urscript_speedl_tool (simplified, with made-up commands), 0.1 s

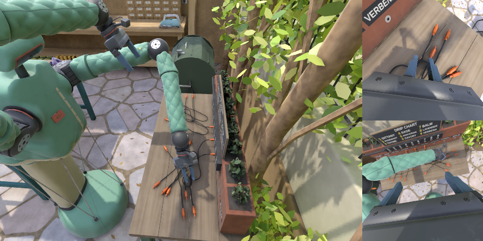R -199 380 768, 50 87 -4, -8 0 -100, 110. L 34 895 534, 21 80 -57, -94 0 -35, 26. Base. Camera 1761, -1 68 73, 100 1 0

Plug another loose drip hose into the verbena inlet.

right: speedl(in_tool([0.004, -0.008, 0.005, 0.00, 0.00, 0.00]), a=5)
right: rq_move(0)
left: speedl(in_tool([0.054, 0.066, 0.056, -0.40, -0.03, 0.59]), a=5)
left: rq_move(195)
set_base([0.000, 0.000, 0.00])
